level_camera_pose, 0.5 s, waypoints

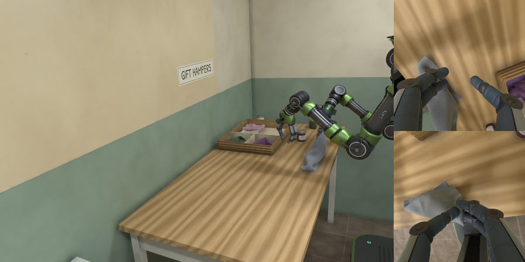R 668 579 1718, -32 94 -8, 60 27 75, 0, tips 0 -8 144, 12 6 147, -12 9 146. L 430 562 1569, -3 100 3, -53 -4 85, 36, tips 0 27 145, 12 -26 147, -12 -26 147. Base. Camera 1500, -2 29 96, 100 8 0
R667645679468594492560527575000t500500500i500500500m500500500 L607641642497600503447496585036t500500500i500500500m500500500 B500500500

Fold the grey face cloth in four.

R674653689469595491562528573000t500515493i500486493m500489495 L612642650497600504449495586036t500500501
